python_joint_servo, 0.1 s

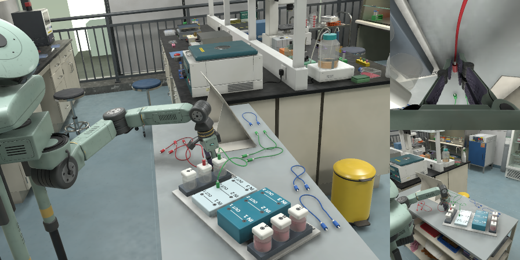R joints -64 93 82 94 93 91 140, 781 172 23, 17 4 -98, -18 98 1, 11. Torso joints 618. Base. Camera 591 -1078 750, 9 91 -41, 99 -13 -8
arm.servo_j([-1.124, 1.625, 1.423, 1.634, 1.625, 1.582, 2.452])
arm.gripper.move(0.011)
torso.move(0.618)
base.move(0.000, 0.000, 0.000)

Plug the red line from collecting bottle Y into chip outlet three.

arm.servo_j([-1.123, 1.641, 1.410, 1.625, 1.610, 1.596, 2.449])
arm.gripper.move(0.009)
